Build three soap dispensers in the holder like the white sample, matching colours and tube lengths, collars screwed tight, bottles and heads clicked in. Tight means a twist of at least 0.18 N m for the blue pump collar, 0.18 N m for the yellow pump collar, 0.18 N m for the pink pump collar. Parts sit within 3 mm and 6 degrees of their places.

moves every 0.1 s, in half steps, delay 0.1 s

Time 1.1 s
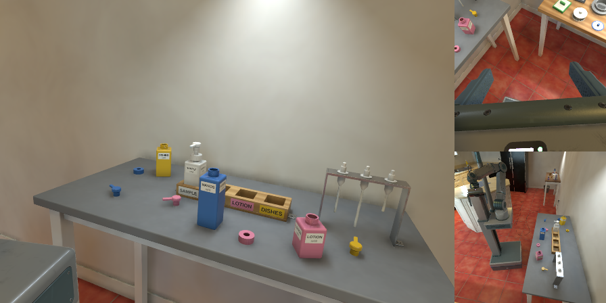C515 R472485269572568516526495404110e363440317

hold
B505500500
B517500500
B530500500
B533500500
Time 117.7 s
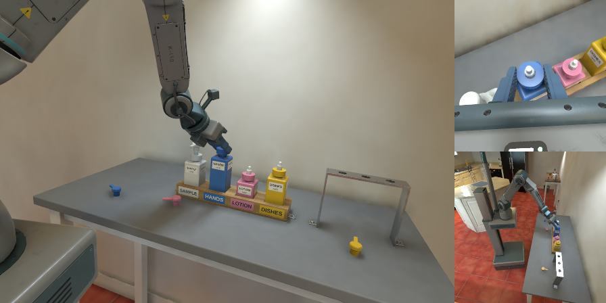C515 R501549446553562558574500432037e461443359

R500500500
hold
hold
hold
R500500500500500500517
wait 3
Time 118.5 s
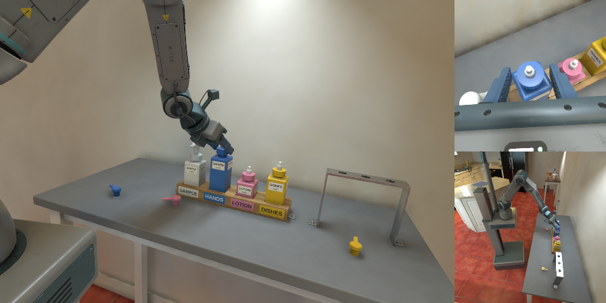C515 R501549446553562558574500432054e461442359

R500500500497496503500
R500502503491486508500
R500504503484480513500
R500502500480478515500
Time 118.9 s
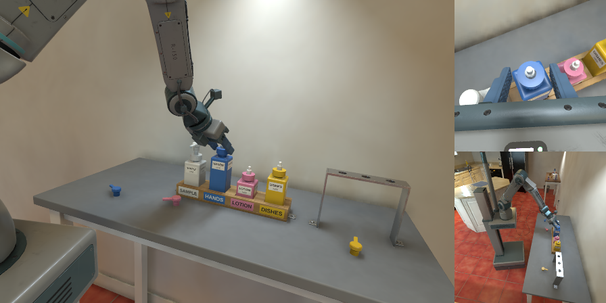C515 R501550446544569557579500439054e461442358

R497502500480476515500
R497502500482476513500
R498502499478472511500
R496500502472460513500
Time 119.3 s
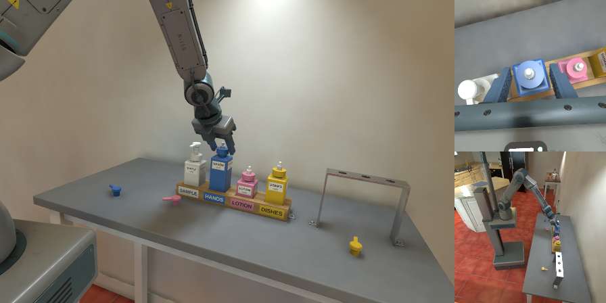C515 R501550446527581553589500455054e452440363

R496500502466450514500
R500502497464444510500e505526535
R501504493465438505500
R498502493468432502500
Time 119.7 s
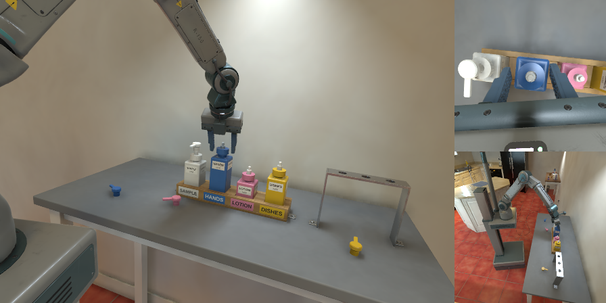C515 R500550446502593536600499496054e451445371

R498502496468428498500
R500502497474422494500
R500502497478416492500
R500502497482412491500
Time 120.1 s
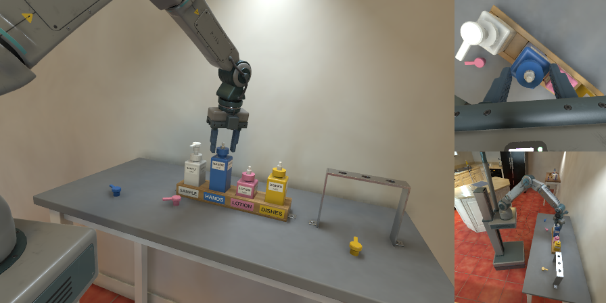C515 R500550445493599513585499552054e455453377

R498502499488408490500
R498502499493404489500
R501502498496400492500
R500500500498400493500
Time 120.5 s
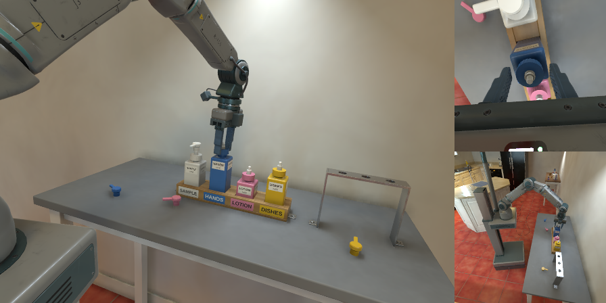C515 R500551445496600501529500596054e457455378

R500500500499400494500
R500498500503400497500
R500500500501398498500
R500500500501398498500
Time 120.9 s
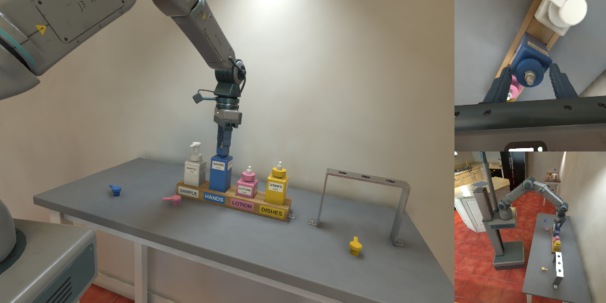C515 R500551445499600500456500590054e461455376

R499500502500400500500
R500498500502400501500
R500500500502398501500e529504480
R500500500502398501500
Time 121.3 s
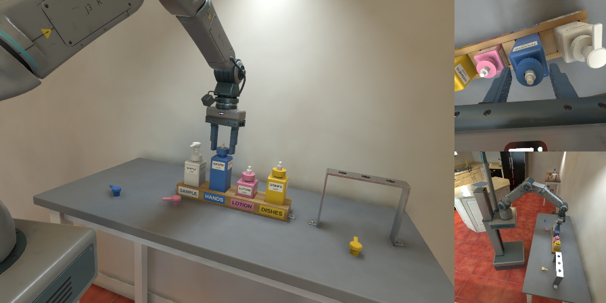C515 R500551445500600500406500534054e466456373

R498500499500400500500
R500500500500400500500
R500500500502398501500
R500500500502398501500
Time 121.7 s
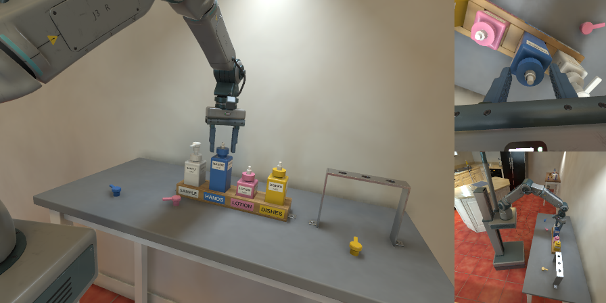C515 R500551445500600500408500460054e471457370

R498500499500398500500
R497500500500400500500
R499500502502400501500
R502500501502398501500
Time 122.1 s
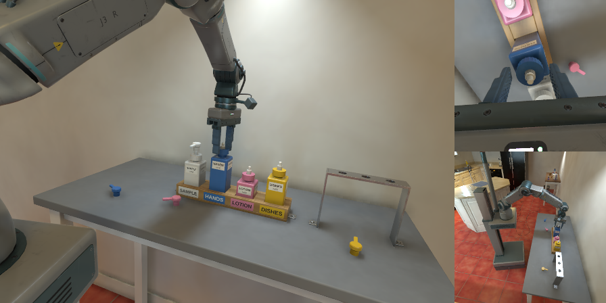C515 R500551445500600500461500408054e476459367

R500500500500398500500e530516485
R500500500500400500500
R500500500502400501500
R500500500502404501500
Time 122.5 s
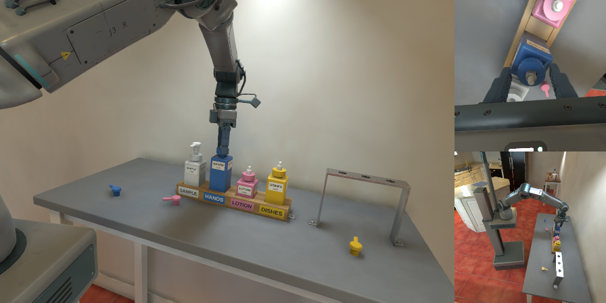C515 R500551445500600500535500406054e482462364

R500500500500414500500
R500500500500432500500
R500500500500446500500
R498500499500454500500
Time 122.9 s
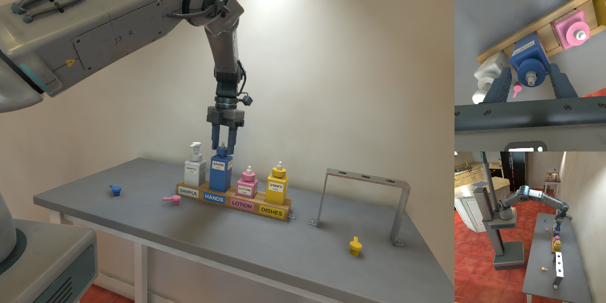C515 R500551445500600500578500438054e485465362

R499500502500464500500
R500500500
R500498500500496500500
R500498500
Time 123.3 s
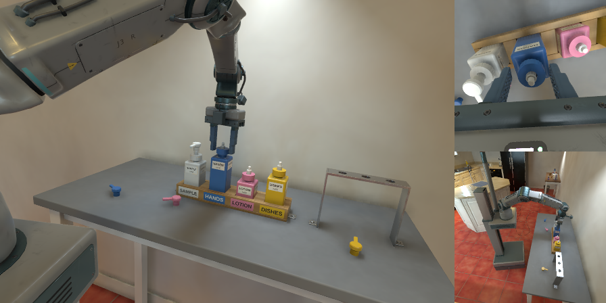C515 R500551445500600500587500451054e486465362

hold
R500500500500500500476
hold
hold
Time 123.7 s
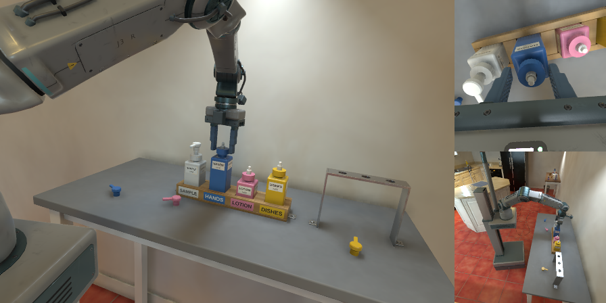C515 R501551445500600500587499452036e486465362

hold
R497500500502510501500
R497500500502536501492
R499500502500562500500
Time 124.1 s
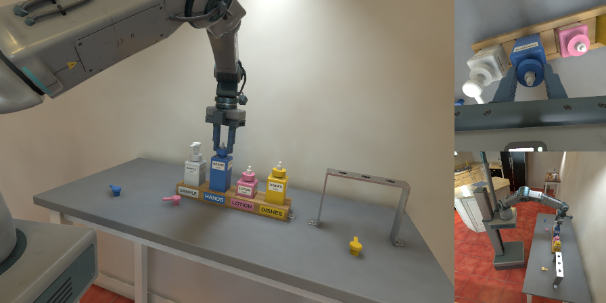C515 R501551445500600500581500442037e485465362

R499500502500586500500
R500502500500600500500e484490510
R500502500500606500500
R502502501500608500500
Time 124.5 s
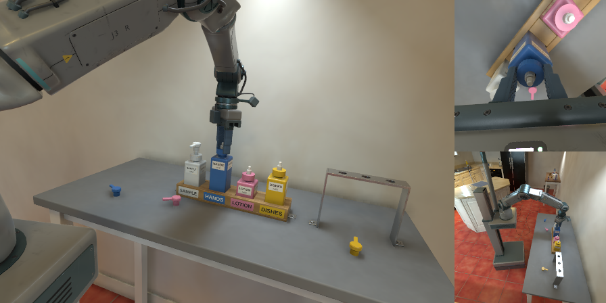C515 R501551445500600500524500403037e481462364

R502502501500606500500
R502502501500606500500
R503502500498606499500
R503502500498606499500
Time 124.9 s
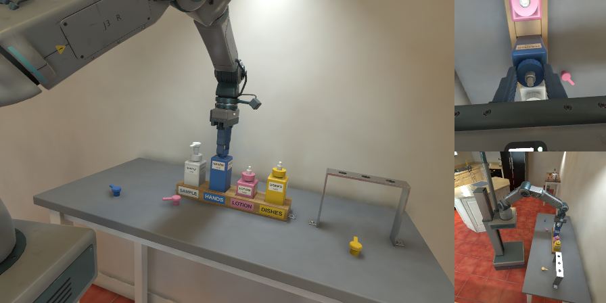C515 R501551444500600500448500415037e475459367

R503502500498606499500
R503502497498606499500
R503502497498606499500e478492511
R503502497498606499500
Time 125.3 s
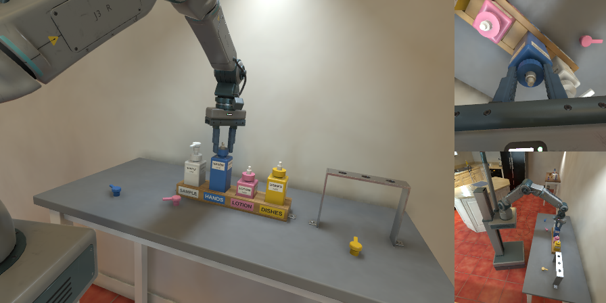C515 R500551444500600501403500477037e470456370

R504502495498608499500
R504502495497608500500
R504502495497606500500
R502502494498606499500
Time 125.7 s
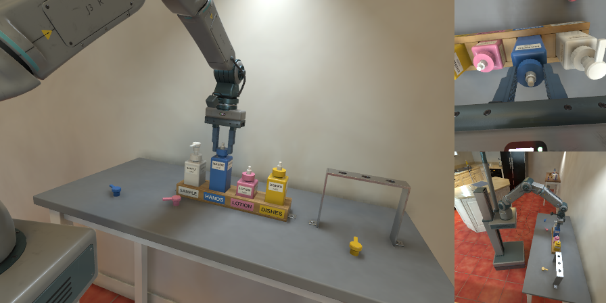C515 R500551444500600501416500554037e464455373

R502502494498606499500
R502502494497606500500
R502502494497606500500
R502502494497608500500e480502515
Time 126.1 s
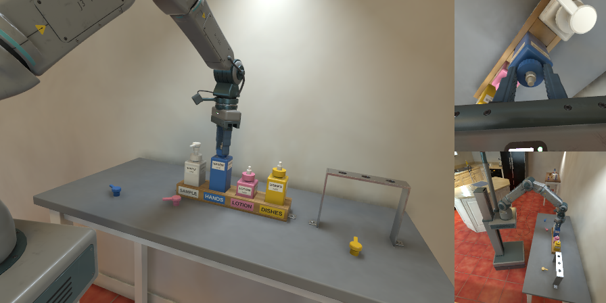C515 R500551445500600501479499598037e458454376

R499502494497606500500
R499502494497606500500
R499502494497606500500
R502502494497606500500
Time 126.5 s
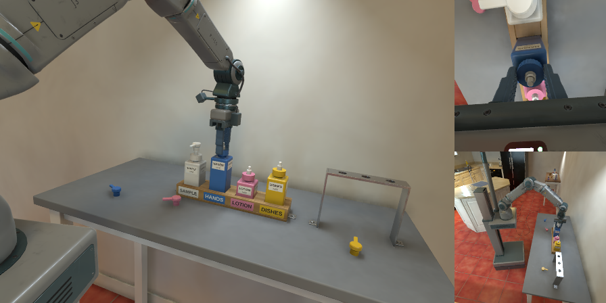C515 R500551445500600501563499578037e453455380

R501502496497606500500
R501502496496608499500
R501502496496606499500
R501502496497600500500
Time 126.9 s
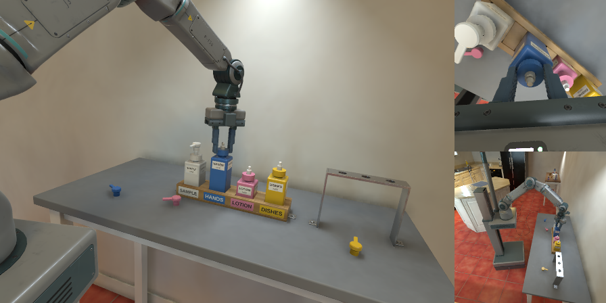C515 R500551445500600501598499519037e447457384

R501502496497584500500e488508511
R501502496497560500500
R501502496499530502500
hold
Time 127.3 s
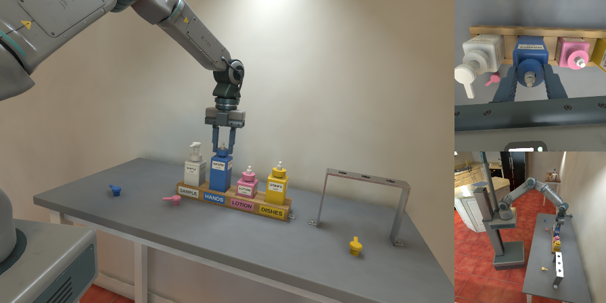C515 R500551445500600500597500474037e445458386

hold
R500502497499498502510
hold
hold
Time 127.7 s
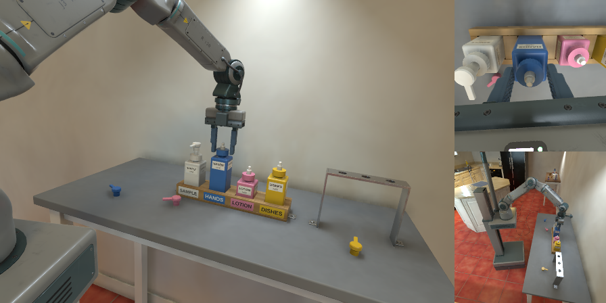C515 R500552445500600500596500474047e445458386

R500500500500500500500
R500500500500490500500
R498500499500466500500
R500500500500440500500
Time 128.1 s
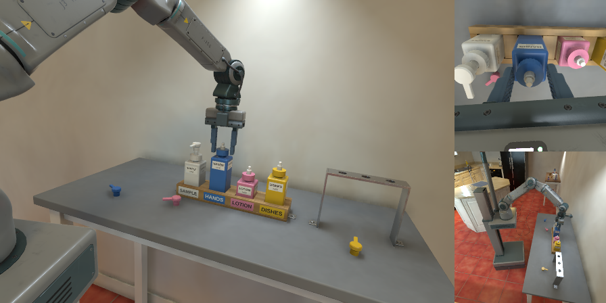C515 R500552445500600500599500485047e446458385

R501500498500418500500
R500500500502404501500
R500500500502398501500
R500500500499396502500
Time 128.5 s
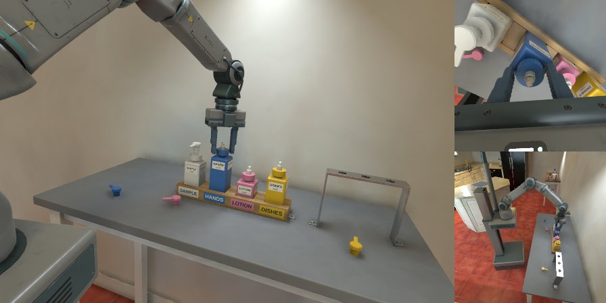C515 R500552445500600500586500550047e450456382

R500500500499396502500
R500500500502398501500
R498500499502398501500
R497500500500398500500
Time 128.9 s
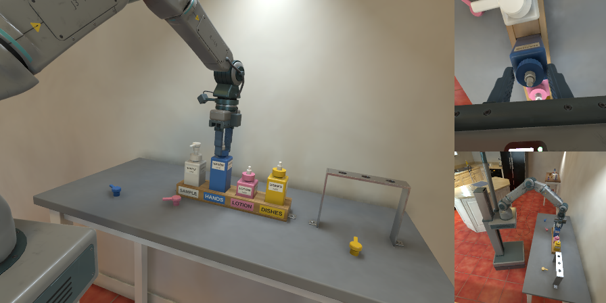C515 R500552445500600500527500596047e455455379

R499500502500398500500
R500500500502396501500
R500500500502396501500
R500500500499398502500
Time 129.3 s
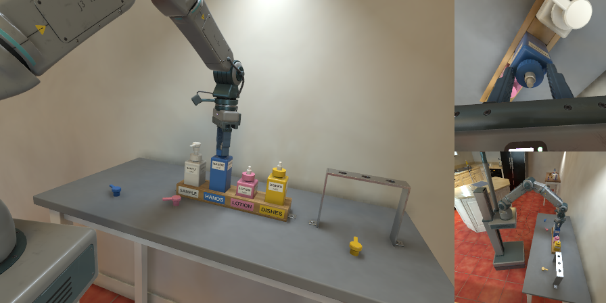C515 R500552445500600500451500587047e460455376

R499500502499398502500e531506484
R500500500502398501500
R501498498502398501500
R497500500500396500500
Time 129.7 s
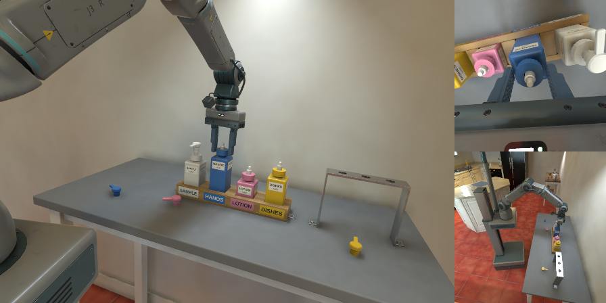C515 R500552445500600500404500529047e467456372

R497500500500396500500
R500500500500404500500
R501500498502420501500
R500502500502442501500
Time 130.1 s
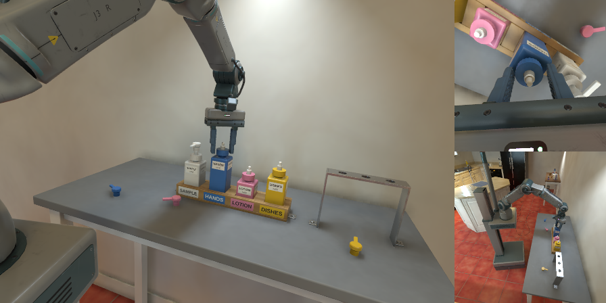C515 R500552445500600500408500461047e471457370

R500500500500472500500
hold
R499500502500500500500
hold
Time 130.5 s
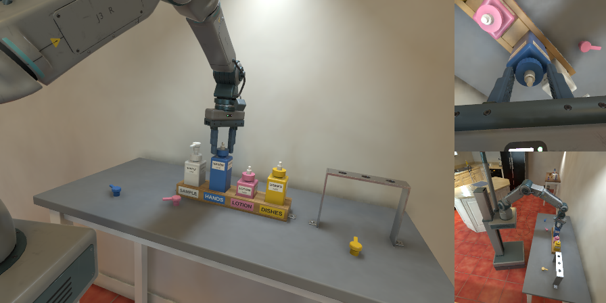C515 R500552445500600500414500449047e472457369

R500500500500500500483
hold
hold
hold
R498498499500510500492
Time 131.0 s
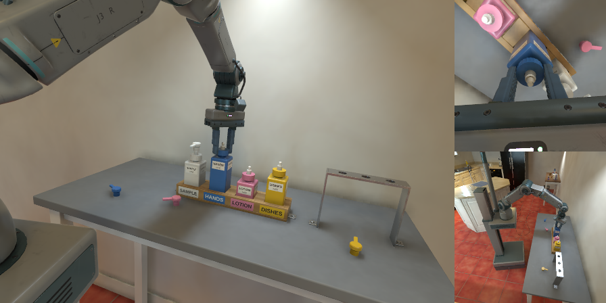C515 R500552445500600500414500449037e472457369

R498500499500534500500
R498500499499558502500
R500500500500582500500
R500500500498596499500
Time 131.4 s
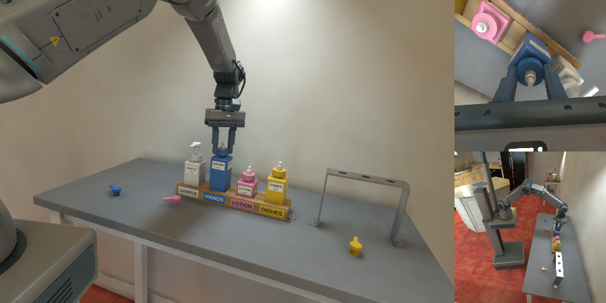C515 R500552445500600500402500478037e469457371

R500500500498600499500
R500500500498600499500e483498512
R500500500498600499500
R501500498498600499500
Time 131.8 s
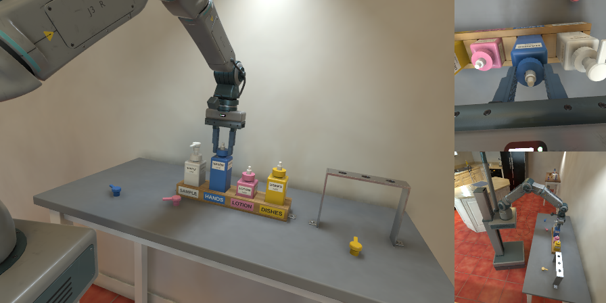C515 R500552445500600500414500550037e465456374

R501500498498602499500
R503500500498602499500
R503500500498600499500
R503500500498600499500
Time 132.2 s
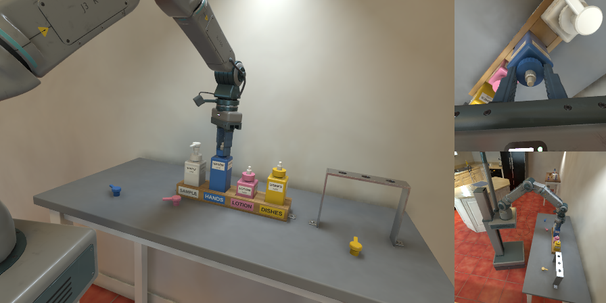C515 R501552445500600501472499596037e459455377

R503500500498600499500
R504500498498600499500
R503500497496600499500
R503500497496602499500
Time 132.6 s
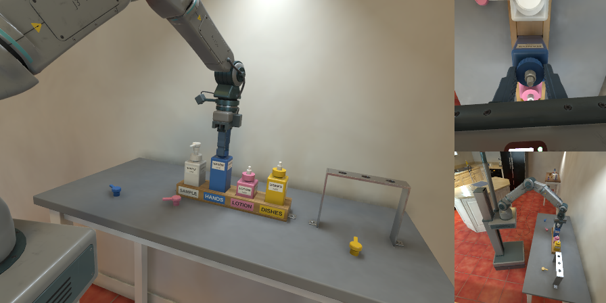C515 R500552445500600501545499590037e454456380

R503500497497602500500
R503500497497592500500
R504500498497570500500
R504500498497552500500
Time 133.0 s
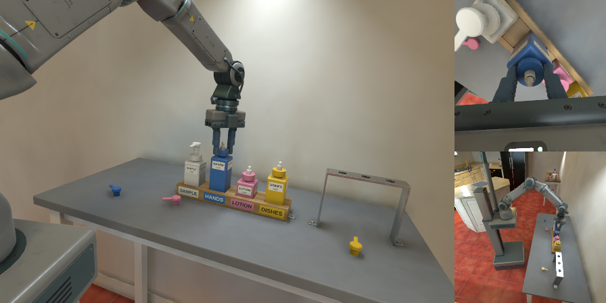C515 R500552444500600501592500540037e449456383

R504500498497542500500
R505500497497540500500e499504502
R505500497500538500500
R504500498500534500500
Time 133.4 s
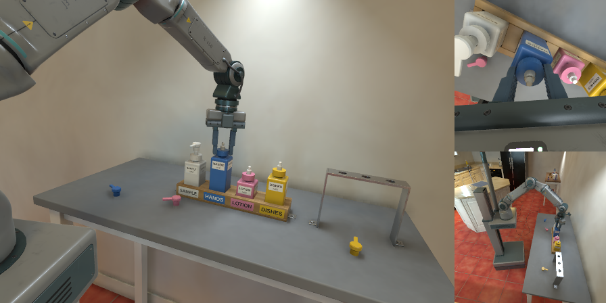C515 R500552444500600500599500511037e448457384

R503500500500532500500
R504500501500526500500
R506500499500516500500
R506500499
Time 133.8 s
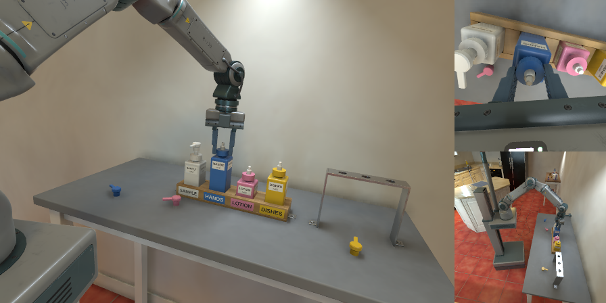C515 R500552444499600500600501492037e447457385

hold
hold
R500500500500500500500
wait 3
R503500500500500500513
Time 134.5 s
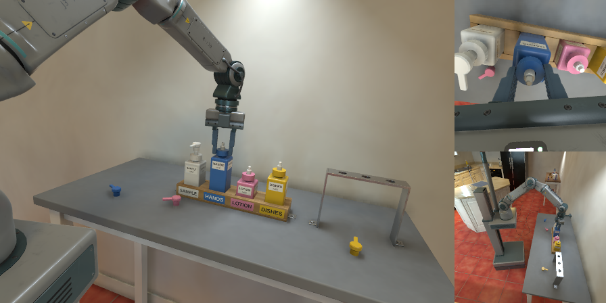C515 R500552444499600500600501491037e447457385

R506500499
R506500499498502499500
hold
R500494500
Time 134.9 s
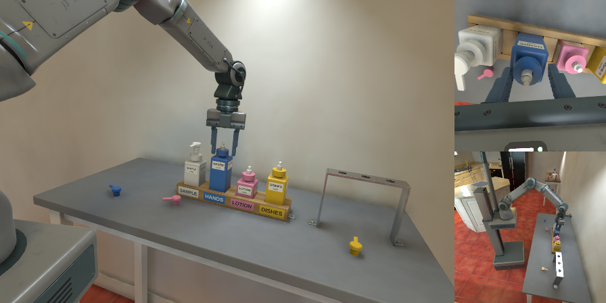C515 R501552444500600500600500490050e447458385

R500466500
R500436500
R498408499
R508406493500492500500
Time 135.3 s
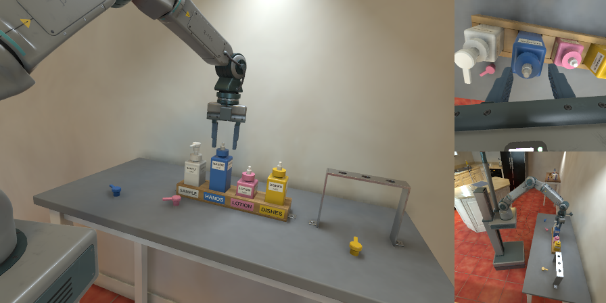C515 R501543444500600500600500490050e445453382

R542446470500464500500
R574494447502436501500
R591526435502420501500
R591538432500414500500
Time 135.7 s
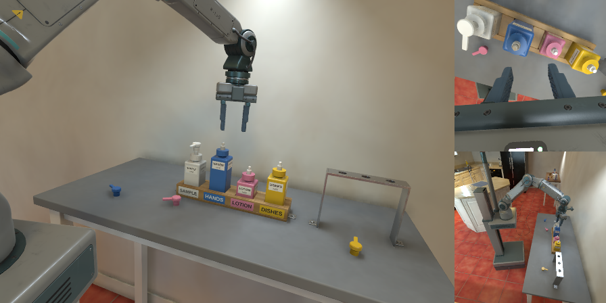C515 R512534436500600500597500523050e454451376

R587542434500410500500
R588540435502410501500
R591540432502410501500
R591540432500410500500
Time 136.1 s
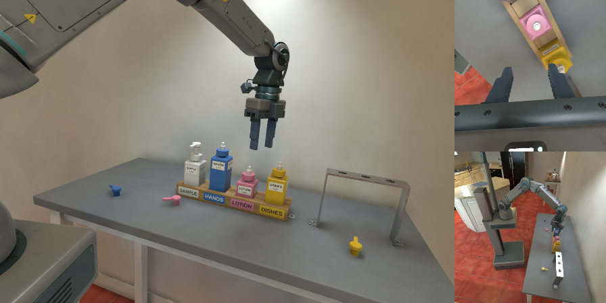C515 R531543422500600500562500578050e469455369

R588540435500410500500
R588540435500412500500
R590540433502412501500
R590540433502410501500
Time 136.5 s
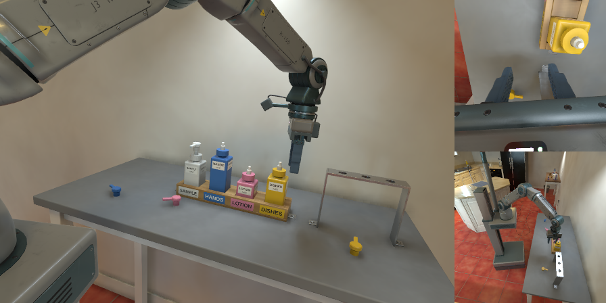C515 R551552407500600500500500600050e484463361

R590542433501410498500
R587546437501410498500
R582554440500412500500
R575564445500416500500
